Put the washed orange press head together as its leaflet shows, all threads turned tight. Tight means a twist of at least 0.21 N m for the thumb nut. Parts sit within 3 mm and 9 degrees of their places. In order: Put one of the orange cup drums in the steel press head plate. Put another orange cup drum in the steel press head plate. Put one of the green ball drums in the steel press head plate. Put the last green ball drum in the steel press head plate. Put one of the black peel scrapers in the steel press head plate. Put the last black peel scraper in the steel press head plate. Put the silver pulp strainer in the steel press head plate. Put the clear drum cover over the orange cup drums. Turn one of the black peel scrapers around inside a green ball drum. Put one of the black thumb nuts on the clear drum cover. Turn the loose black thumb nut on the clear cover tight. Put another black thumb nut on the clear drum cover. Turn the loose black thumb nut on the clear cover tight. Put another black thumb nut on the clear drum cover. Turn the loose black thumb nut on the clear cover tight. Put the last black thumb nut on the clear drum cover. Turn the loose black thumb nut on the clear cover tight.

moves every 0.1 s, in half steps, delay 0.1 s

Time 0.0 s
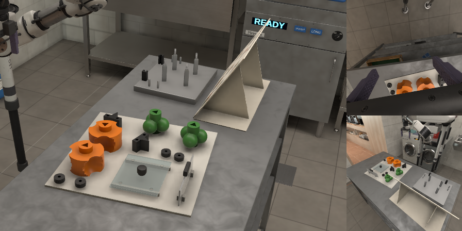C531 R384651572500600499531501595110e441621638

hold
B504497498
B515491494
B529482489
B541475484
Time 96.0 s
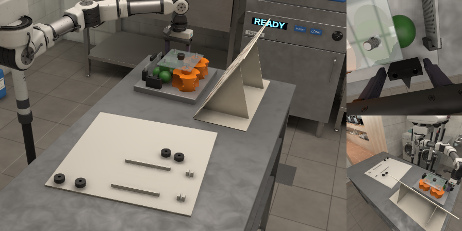C531 R519706711501600500407501538076e430656691

R500500500500500500460
hold
R500500500500500500460
R502500499500500500460
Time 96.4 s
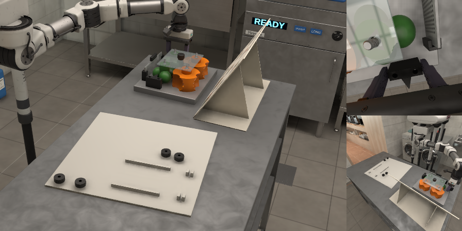C531 R518706711501600500407501538060e430656691

R502500499500500500490
R502500499500500500490
R502500499500500500490
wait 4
R502480499
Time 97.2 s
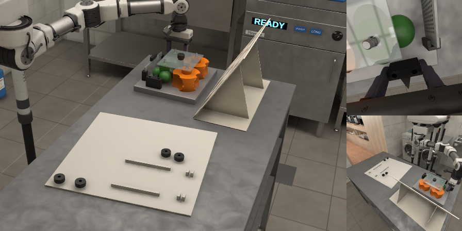C531 R518706711500600500407501538060e430656691

R502458499
R502444499
R502444499500496500500
R504454505500478500500
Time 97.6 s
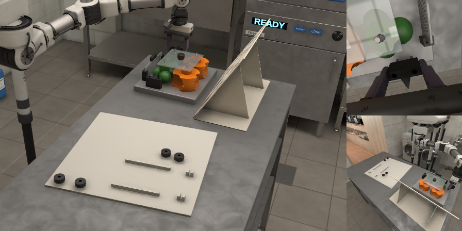C531 R519698711500600500407500538060e431652690

R505468513500458500500
R507482519500438500500
R507492521502426499500
R506496517502420499500
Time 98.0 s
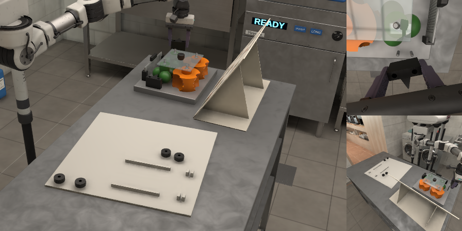C531 R520693713500600499400500505060e433649688

R505496513502420499500
R505498509500420500500
R503498508500418500500
R501500504500418500500
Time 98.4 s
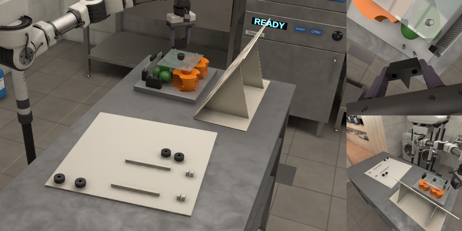C531 R521692716501600500413500450060e436648685

R501500504502420499500
R501500502500420500500
R500500500500420500500
R500500500500418500500
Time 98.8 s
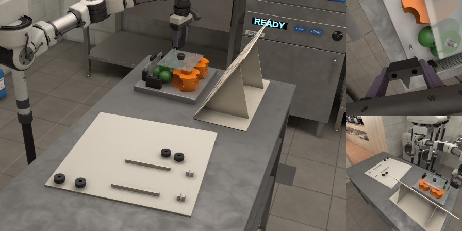C531 R521692717501600500455500411060e437648685

R499500498500418500500
R499502498500420500500
R499502496500420500500
R499504496500418500500
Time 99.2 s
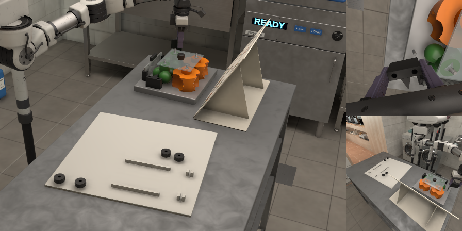C531 R521692716501600500511499401060e436648685

R496504495500418500500
R494508489500420500500
R493510486500420500500e480506516
R493510481500424500500e480510516
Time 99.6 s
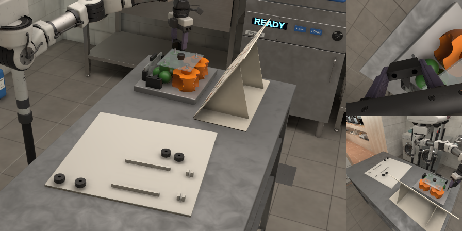C531 R520694715501600500563499423060e434648687

R491510482500430500500
R495508485500446500500
R496508489500462500500
R498504494
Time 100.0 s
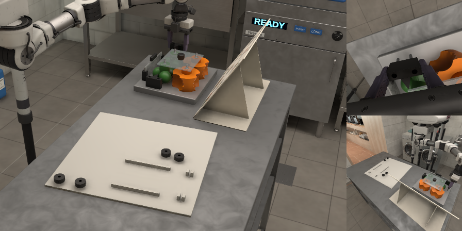C531 R519696711501600500590499457060e431649690

R499502498500494500500
hold
hold
R498506501
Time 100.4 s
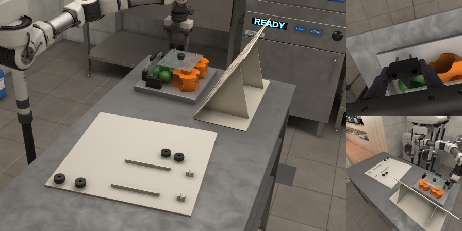C531 R519696711501600500593499462060e430649690

R499514503501500502500
R499518503
R500520500
R500528500
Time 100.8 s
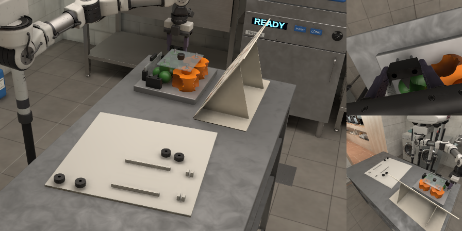C531 R518699711500600500593500462060e430650690

R500536500
R500534500
R500524500
R500512500
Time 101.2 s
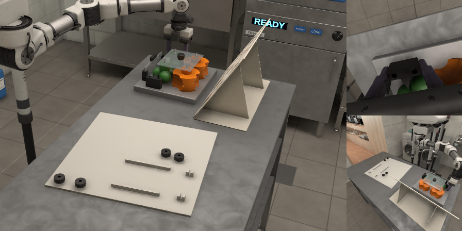C531 R518706711500600500593500462060e430654691

hold
hold
R500502500500500500512
hold
hold
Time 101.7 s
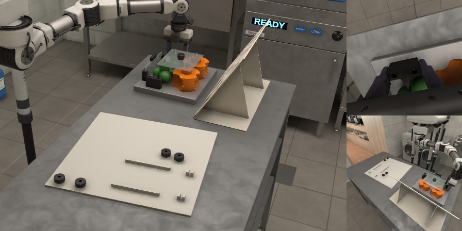C531 R518706711501600500593499462060e430654691

hold
R500494500
R498472501
R500446500
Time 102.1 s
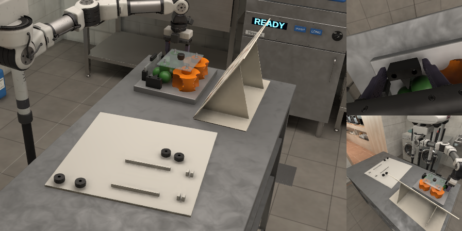C531 R518706711501600500593500462072e430654691

R500416500
R500398494
R499394475500506500500
R498406452500510500497
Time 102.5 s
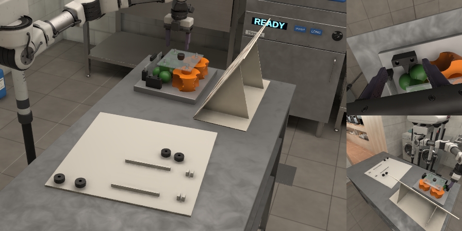C531 R518691711501600500593499462072e431647689

R496432423500516500500
R493462403498522501500
R491494391498524501500
R492512388498524501500
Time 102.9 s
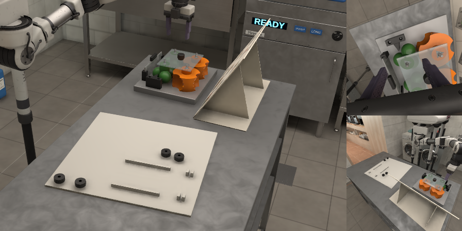C531 R517676697501600500588499452072e429639688

R491522386498524501496
R493524386498526501494
R491526386500526500500
R491526386500524500500
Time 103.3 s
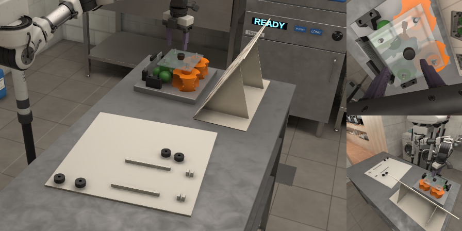C531 R516680674501600500578499438063e427639689

R492524388498524501500
R494524388498524501496
R494526388498526501500
R491526386498526501500
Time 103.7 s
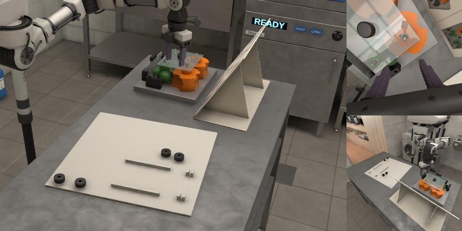C531 R514685650501600500566500425059e431641687

R492524388500524500500e542516470
R492524388500524500497
R492524388500524500500
R492524388498524501500
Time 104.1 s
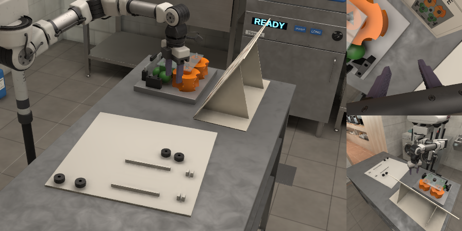C531 R512690627501600500552500414056e440643681

R492524388498524501500
R492524388500526500496
R492524388500526500500
R492524388500524500500
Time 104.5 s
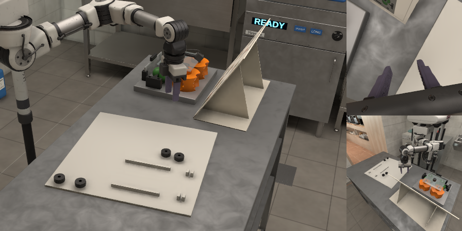C531 R511695604500600500536500407052e449645671

R492524388500524500500
R492524388500524500496
R492526388498524501500
R494526388497524499500
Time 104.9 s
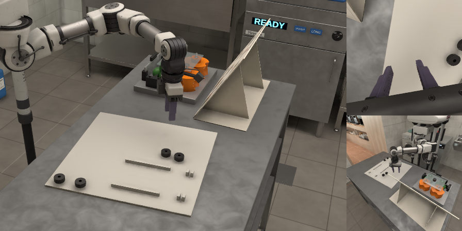C531 R509700581500600501519501402048e459647657

R493524392499524498500
R493522398500522500500
R494516419500518500500
R497512444500512500497
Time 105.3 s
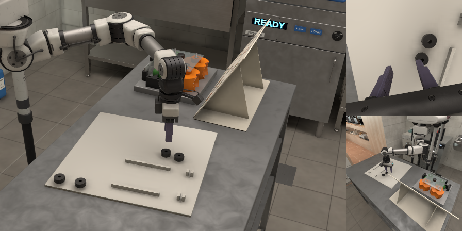C531 R508705559500600500502500400048e466649640

R499506473499506498500
hold
hold
R500500500
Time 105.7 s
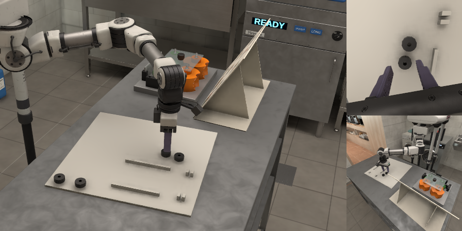C531 R507707551500600500497500400048e468650633

hold
hold
R496518499499500503500
R492536496
R495546498
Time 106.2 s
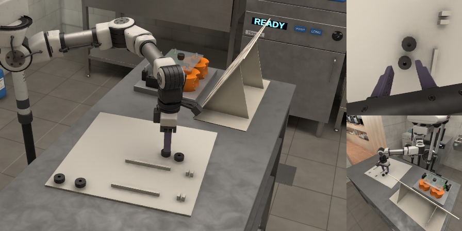C531 R507708551500600500497500400045e468651633

R497538499
R500524500
hold
hold
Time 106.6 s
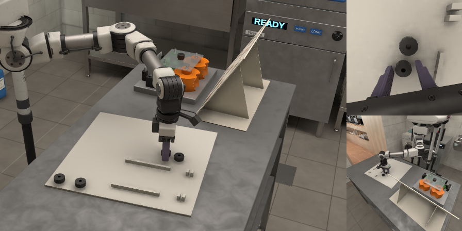C531 R506715551499600500497500400045e468655633

R500500500500500500460
R500500500500500500460
R500500500500500500460
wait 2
R500500500500500500470
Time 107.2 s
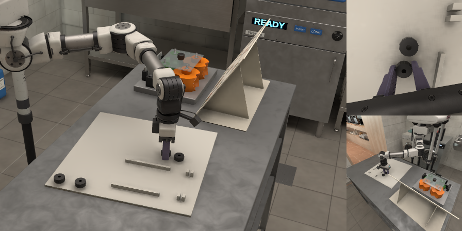C531 R506716551499600500497500400029e468655633

hold
hold
R499480509500496500500
R499462522500486500500e494484519
R501454551500468500500e488478543
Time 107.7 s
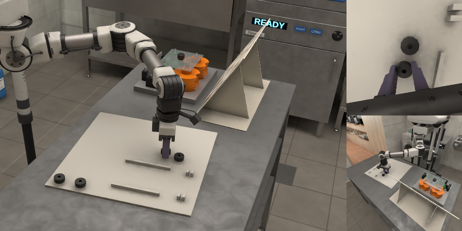C531 R506713552500600499499499400028e468654634

R501460578500452500500e479478567
R500464600500440500500e471478585
R499468609502432499500
R498470613502430499500
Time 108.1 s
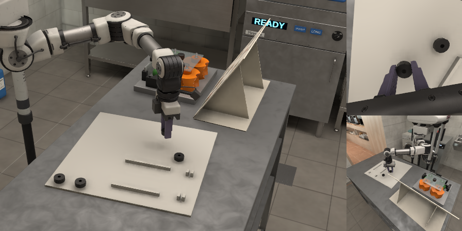C531 R506705568500600499534499406028e464650647

R498472613501430502500
R501474614501428502500
R501474614500428500500
R500472613502430499500
